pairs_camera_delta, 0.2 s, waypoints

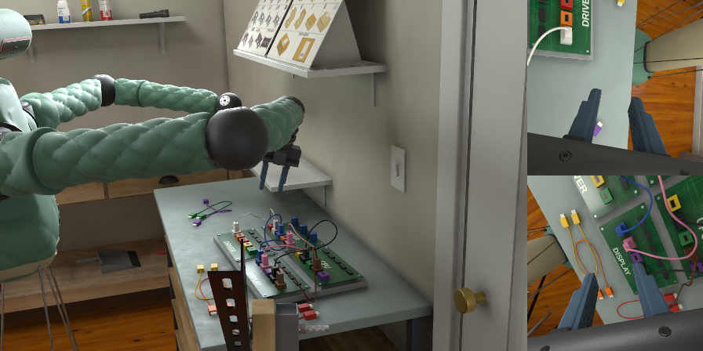R 20 30 1622, -21 93 31, 98 18 12, 40. L -161 -41 1984, -21 94 -26, -95 -26 -19, 32. Base. Camera 745, -5 -96 -28

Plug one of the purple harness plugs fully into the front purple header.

R: position x=+5 y=-5 z=+15 rotation rx=-2.2 ry=+7.0 rz=+5.0 | L: position x=-18 y=+30 z=+35 rotation rx=-4.3 ry=+7.0 rz=-1.8 | base forward=+0 left=+0 turn_left=+0.0
